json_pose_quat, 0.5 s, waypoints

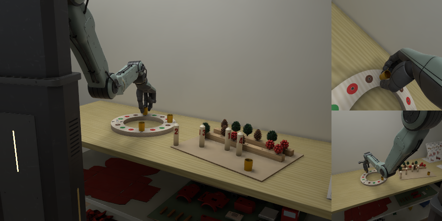R 776 -5 56, 0 -1 -100, 99 -16 0, 33, tips 19 30 149, 31 82 150, 8 83 150, -13 49 79. Base. Camera -813 -559 506, 93 26 -26, 27 -96 1
{"arm": {"position": [0.776, -0.005, 0.056], "rotation": [0.002, 0.761, 0.648, -0.004], "gripper": 0.033, "thumb": [0.019, 0.030, 0.149], "index": [0.031, 0.082, 0.150], "middle": [0.008, 0.083, 0.150], "ring": [-0.013, 0.049, 0.079]}, "base": [0.000, 0.000, 0.000]}

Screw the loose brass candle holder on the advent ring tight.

{"arm": {"position": [0.777, -0.006, 0.056], "rotation": [-0.002, 0.537, 0.844, 0.001], "gripper": 0.034, "ring": [-0.013, 0.048, 0.080]}}
